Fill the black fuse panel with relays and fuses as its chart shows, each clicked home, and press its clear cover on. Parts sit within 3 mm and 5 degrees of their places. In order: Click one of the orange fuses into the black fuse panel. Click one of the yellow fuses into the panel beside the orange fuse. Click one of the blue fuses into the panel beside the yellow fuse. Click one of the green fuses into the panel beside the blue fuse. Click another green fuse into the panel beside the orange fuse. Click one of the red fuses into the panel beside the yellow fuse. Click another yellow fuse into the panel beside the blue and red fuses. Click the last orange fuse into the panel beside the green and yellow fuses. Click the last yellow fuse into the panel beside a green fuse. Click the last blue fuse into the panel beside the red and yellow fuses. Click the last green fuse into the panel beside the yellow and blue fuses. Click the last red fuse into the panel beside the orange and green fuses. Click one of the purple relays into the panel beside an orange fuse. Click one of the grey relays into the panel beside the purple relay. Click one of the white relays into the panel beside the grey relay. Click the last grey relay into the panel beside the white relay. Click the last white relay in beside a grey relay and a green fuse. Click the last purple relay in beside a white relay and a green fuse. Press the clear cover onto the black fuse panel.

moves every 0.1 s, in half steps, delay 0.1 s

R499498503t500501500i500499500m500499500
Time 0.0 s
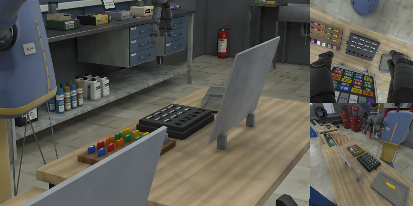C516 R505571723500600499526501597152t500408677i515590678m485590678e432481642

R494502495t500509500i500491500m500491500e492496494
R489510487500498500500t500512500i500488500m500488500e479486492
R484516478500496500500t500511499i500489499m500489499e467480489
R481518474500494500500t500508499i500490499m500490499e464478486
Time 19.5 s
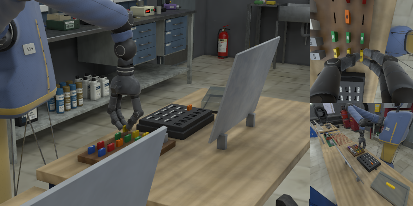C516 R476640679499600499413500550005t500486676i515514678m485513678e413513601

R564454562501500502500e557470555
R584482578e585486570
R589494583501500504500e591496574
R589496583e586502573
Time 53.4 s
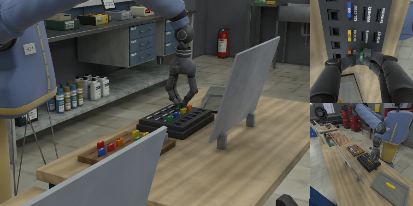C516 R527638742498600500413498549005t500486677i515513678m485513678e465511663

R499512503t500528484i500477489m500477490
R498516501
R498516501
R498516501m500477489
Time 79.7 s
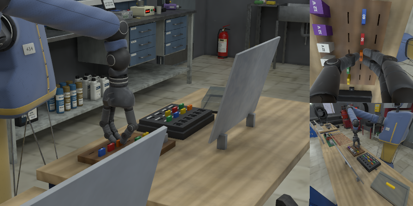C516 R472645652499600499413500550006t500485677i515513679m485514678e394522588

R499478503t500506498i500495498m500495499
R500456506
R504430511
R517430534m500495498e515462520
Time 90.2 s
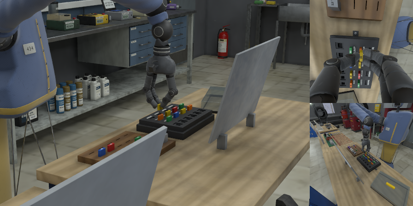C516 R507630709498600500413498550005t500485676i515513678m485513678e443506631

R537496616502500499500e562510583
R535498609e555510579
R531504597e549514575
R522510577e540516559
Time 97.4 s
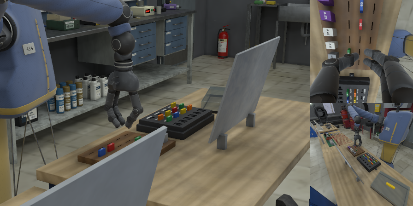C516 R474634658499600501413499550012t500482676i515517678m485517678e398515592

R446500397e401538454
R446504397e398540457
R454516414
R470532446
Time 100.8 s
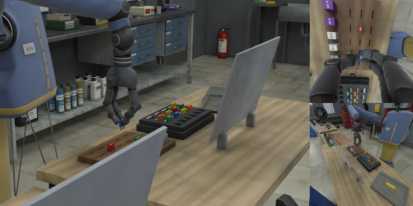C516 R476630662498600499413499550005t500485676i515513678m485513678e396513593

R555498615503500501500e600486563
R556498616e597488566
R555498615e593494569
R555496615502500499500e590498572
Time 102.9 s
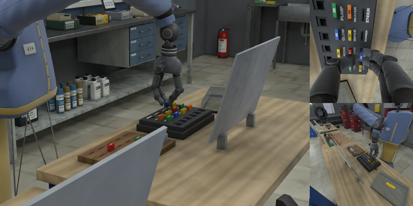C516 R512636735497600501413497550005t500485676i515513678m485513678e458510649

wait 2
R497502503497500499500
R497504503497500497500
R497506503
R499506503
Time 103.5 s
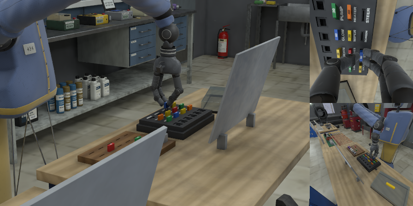C516 R512637735498600500413499550005t500485676i515513678m485513678e458510649

R499506503
R499504503
hold
R497502503
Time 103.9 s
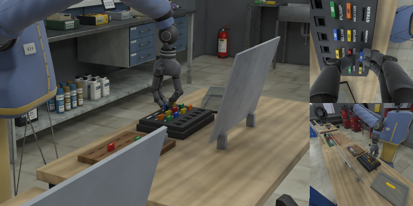C516 R512638735498600500413499550005t500485676i515513678m485513678e458511649

hold
hold
hold
R499504503t500512495i500490496m500490497
R499508503t500522489i500482492m500483492
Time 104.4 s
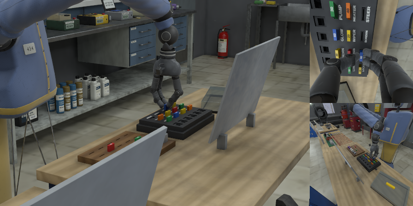C516 R512638735498600500413499550005t500486676i515513678m485513678e458512649

R498512501t500528485i500477489m500478490
R498516501
R498516501m500478490
R498516501t500526486
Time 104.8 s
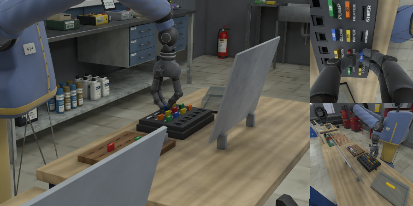C516 R512640735498600500413499550002t500487675i515512677m485512677e459513649

hold
hold
R499502503
R499496503
R499496503
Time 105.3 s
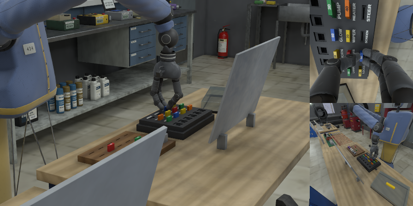C516 R512641735498600500413498550002t500487675i515512677m485512677e459513649

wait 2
Rt500514494i500488496m500488496
Rt500501500i500499500m500499500
Rt500499500i500501500m500501500
Rt500498499i500502499m500502499
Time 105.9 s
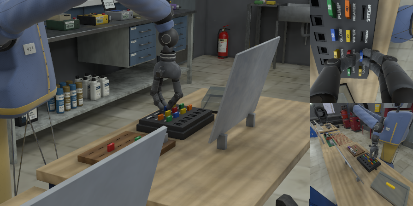C516 R512641735498600500413498550004t500486676i515513678m485513678e459513649

Rt500499499i500502499m500502499
hold
R497496503
hold
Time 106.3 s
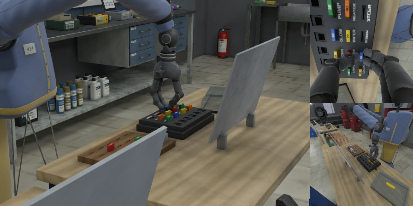C516 R512641735498600500413499550009t500484676i515515677m485515677e459513649

R496488501
R496474499e491484499
R490466480
R481470445i500501500m500501500
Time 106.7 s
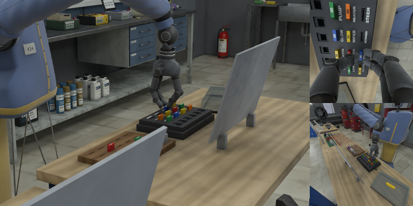C516 R512637734499600500413499550009t500484676i515515677m485515677e458511649

R470482413t500499501
R464492394i500501501m500501501e439498414
R462496388t500498501i500501501e433498414
R462498388e430502417
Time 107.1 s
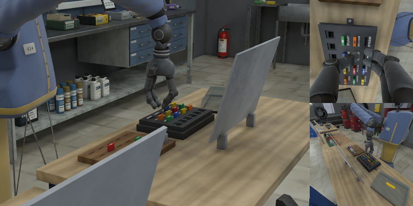C516 R505634714499600500413499550011t500483676i515516678m485517678e447509634

R460498389498500501500e426506419
R463496390e425510421
R462498388497500499500e421512424
R462498388e419512429
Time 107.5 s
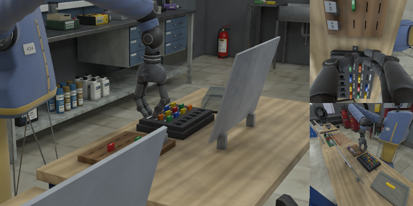C516 R497634689499600500413499550012t500482677i515517678m485517678e430509616

R460500389e418516434
R462502388e419520438
R468514407e436526449
R478534438e466530467
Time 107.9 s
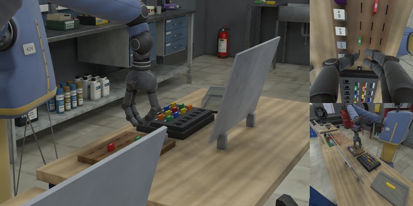C516 R489635664500600500413499550012t500482677i515517678m485517678e411512601

R488542470
R495534491
R498522501
R499510503
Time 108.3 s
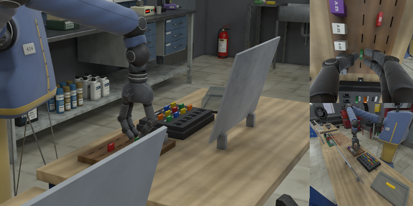C516 R487644658499600500413499550012t500482677i515517678m485517678e407518596

R499506503
R499504503
hold
hold
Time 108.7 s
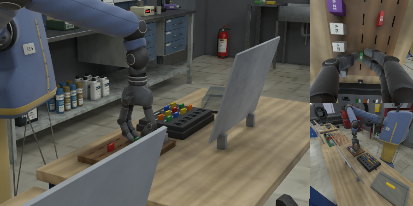C516 R487645657499600500413499550012t500482677i515517678m485517678e408519595

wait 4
Rt500505500i500494500m500495500
hold
Rt500505500i500494500m500494500
Rt500501499i500498499m500498499
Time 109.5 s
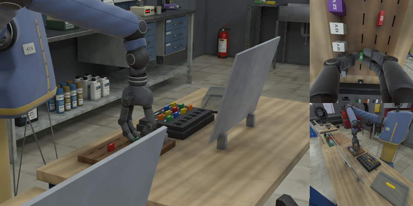C516 R487645658499600500413500550007t500485677i515514679m485514679e408519595

Rt500504498i500497498m500497498
Rt500507497i500495498m500496498
R499490503i500495498
R499476503
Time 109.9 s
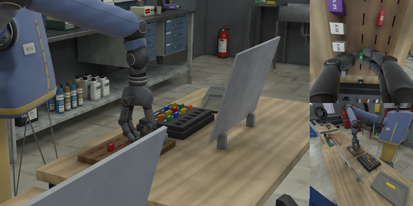C516 R487645658499600500413499550005t500485677i515513678m485513678e408519595

R501454508m500495498
R502430518e491466511
R510430545e512460525
R522452581e547468542
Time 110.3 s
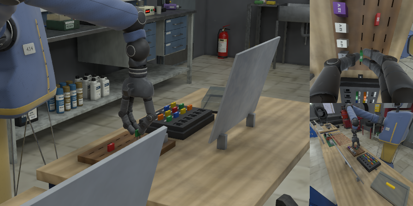C516 R487636659500600500413500550005t500486676i515513678m485513678e406515597

R529476606501500502500e572478555
R532492616501500504500e582486560
R533496616e583492564
R530498614501500502500e579496565
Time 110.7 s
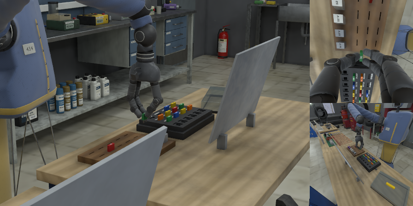C516 R493630680498600500413499550005t500486676i515513678m485513678e420508609

R528496615503500501500e574498567
R529496617503500501500e572500569
R528500609e567504567
R526506595e559510561
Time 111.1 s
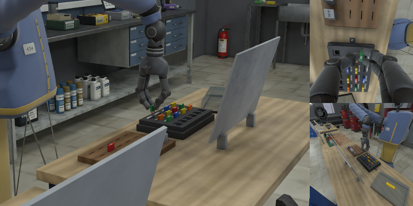C516 R500630704497600500413497550005t500486676i515513678m485513678e438506625

R519510572e544512545
R511514547e530514528
R506514525
R502512514
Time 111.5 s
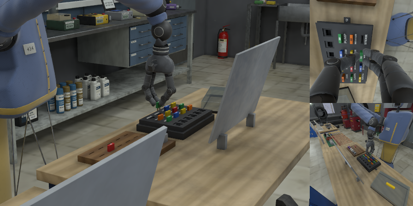C516 R505633720497600500413497550005t500486676i515513678m485513678e448507637

R501508508
R499506504
hold
R499500503
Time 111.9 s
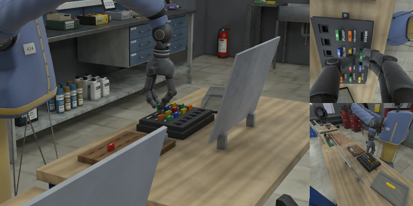C516 R505635722497600500413497550005t500486676i515513678m485513678e450509638

hold
hold
R499498503
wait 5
R497502503499500498500
R497506503499500496500
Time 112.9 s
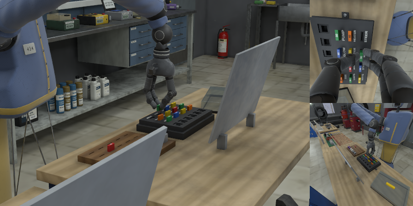C516 R505636722497600501413497550005t500486676i515513678m485513678e450509638

R497506503
R499504503
R499504503
R499504503
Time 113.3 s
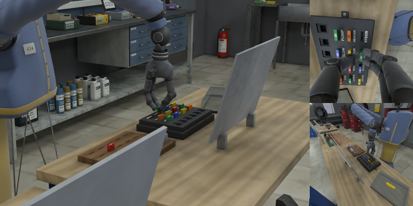C516 R505637722499600500413499550005t500486676i515513678m485513678e450510638

R499502503
R499502503
hold
hold
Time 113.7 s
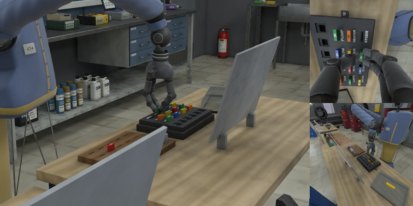C516 R505638722499600500413499550005t500486676i515513678m485513678e451511638

hold
R499504503t500512495i500490496m500491497
R499508503t500522489i500482492m500483493
R499512503t500528485i500477489m500478490
R499516503
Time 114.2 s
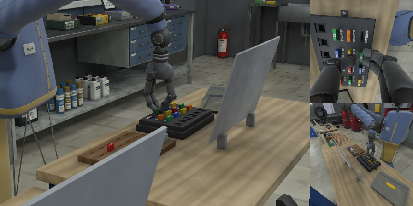C516 R505639722499600500413499550003t500487676i515512678m485512678e451511638

R498516501
R498516501t500526486m500478490
R498514501500500500500
R499506503
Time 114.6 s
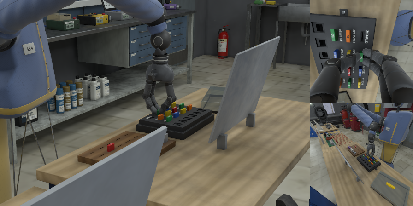C516 R505641722499600500413499550002t500487675i515512678m485512678e452513638

R499500503
R499496503
R499494503
hold
hold
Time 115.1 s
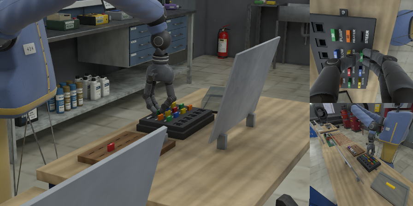C516 R505641722498600500413498550002t500487676i515512678m485512678e452513637

Rt500514493i500488495m500489495
R497496503t500501500i500499500m500499500
Rt500499500i500501500m500501500
Rt500498500i500503500m500503500
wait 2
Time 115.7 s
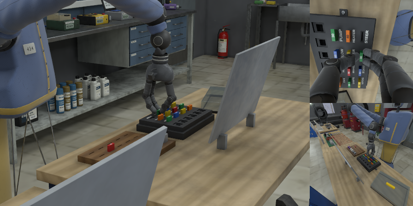C516 R505641722499600500413499550007t500484676i515514678m485514678e451512637

Rt500500499
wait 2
R497496503
R496488501
R496474501e491484499
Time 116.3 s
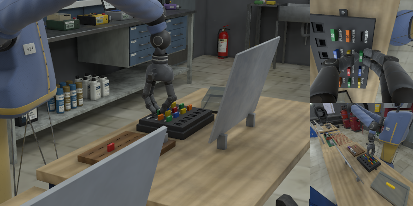C516 R505640722499600500413499550010t500483676i515515678m485515678e451512637

R488468483e476478483
R473472450i500501500m500501500
R460480420t500499501
R453490404i500501500m500501500
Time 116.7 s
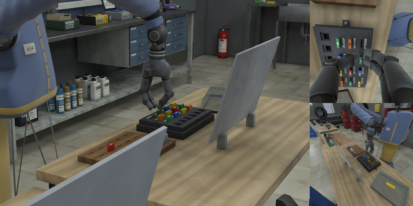C516 R501635715499600500413499550010t500483675i515516678m485516678e446508633

R449496399t500499501i500501500e424504419
R448498397e419504423
R449498399498500501500t500499500e417510424
R448498397e414514427
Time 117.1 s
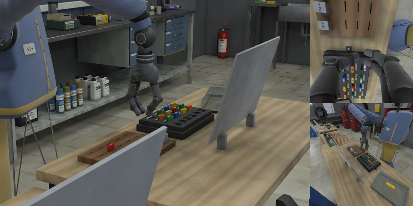C516 R490634692499600501413499550012t500482676i515517678m485517678e429509615

R448498397e411518430
R448498397e407520433
R448498397e407524437
R449496399e403526440
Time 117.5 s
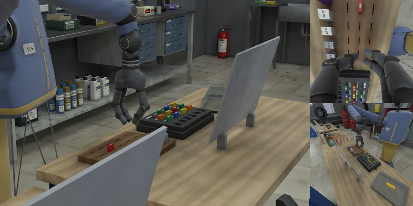C516 R479634669499600501413499550013t500481676i515517678m485517678e408512599

R447500399496500499500e403530447
R449504399e405536451
R459516417498500501500e425538461
R475534447
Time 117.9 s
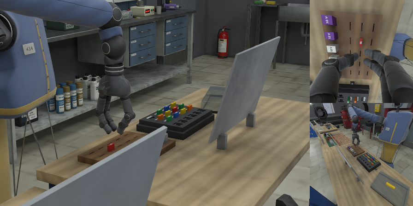C516 R468636646500600500413500550013t500481676i515517678m485517678e386519586

R488540476
R496532495
R499518503
R499510503
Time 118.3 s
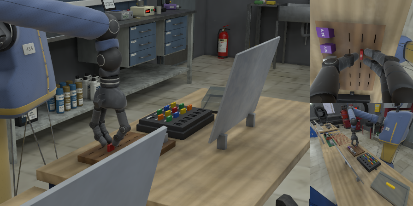C516 R466643641499600500413499550013t500481676i515517678m485517678e381525583

R499506503
R499504503
hold
hold
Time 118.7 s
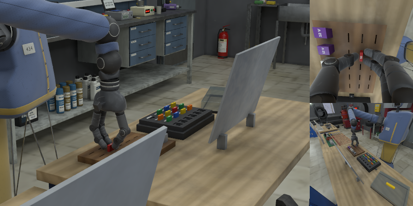C516 R466645641499600500413499550013t500481676i515517678m485517678e382526583

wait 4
Rt500504500i500495500m500495500
hold
Rt500504500i500495500m500495500
Rt500500501i500499500m500499500
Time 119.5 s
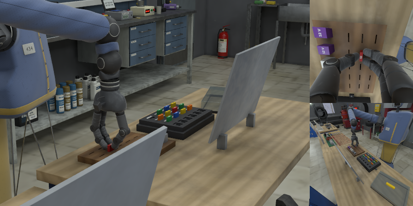C516 R466645641499600500413500550007t500484677i515513678m485513678e382526583

Rt500503499i500498499m500498499
Rt500506497i500496498m500496498
R499488503
R499472503t500506497i500495498m500495498
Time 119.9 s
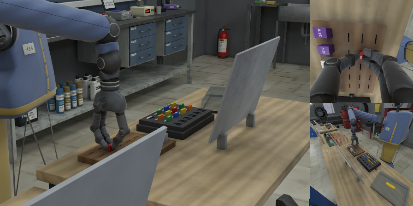C516 R466645641499600500413499550005t500485676i515513678m485513678e382526583

R501450510t500506498e494478506
R508428525e502462514
R523430552e531456526
R540456586e572458540
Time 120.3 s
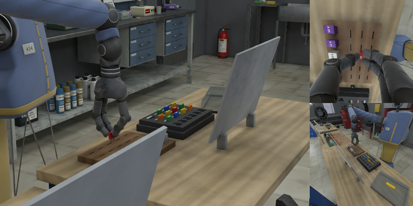C516 R467633644500600500413500550005t500485676i515513678m485512678e381521584

R552482610501500502500e600464552
R554494617501500504500e606472557
R552498616e605480561
R550498618503500501500e600484563
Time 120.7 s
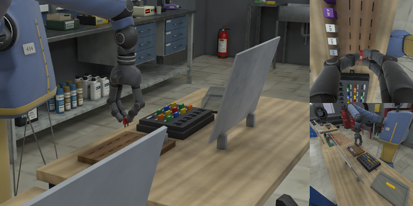C516 R478630667498600499413499550005t500485676i515513678m485512678e401511596

R552496618e597488566
R554498617e594492571
R551500614503500501500e590496570
R549502606e583502570
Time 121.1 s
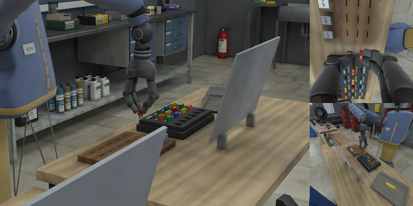C516 R490630692497600500413498550005t500485676i515513678m485512678e423507612

R541506588e563506553
R526514561
R513514536
R505514517
